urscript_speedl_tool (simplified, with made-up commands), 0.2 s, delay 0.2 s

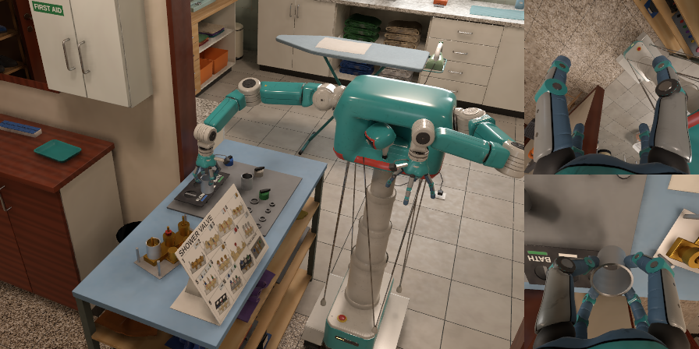R -200 1183 1741, -1 100 0, -88 -1 -47, 48, tips 0 -30 123, 31 0 123, 0 31 123, -30 0 123. L 509 958 1369, 0 100 0, -91 0 41, 126, tips 0 73 123, 73 0 123, 0 -73 123, -73 0 123. Base. Camera 1348, 1 55 83, 100 -2 0

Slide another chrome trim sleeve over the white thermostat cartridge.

right: speedl(in_tool([0.017, 0.032, -0.015, 0.00, 0.00, 0.00]), a=5)
right: rq_move(189)
right: set_thumb([0.000, 0.000, 0.000])
right: set_index([0.000, 0.000, 0.000])
right: set_middle([0.000, 0.000, 0.000])
right: set_ring([0.000, 0.000, 0.000])
left: speedl(in_tool([0.000, 0.000, 0.000, 0.00, 0.00, 0.00]), a=5)
left: rq_move(0)
left: set_thumb([0.000, 0.000, 0.000])
left: set_index([0.000, 0.000, 0.000])
left: set_middle([0.000, 0.000, 0.000])
left: set_ring([0.000, 0.000, 0.000])
set_base([0.000, 0.000, 0.00])
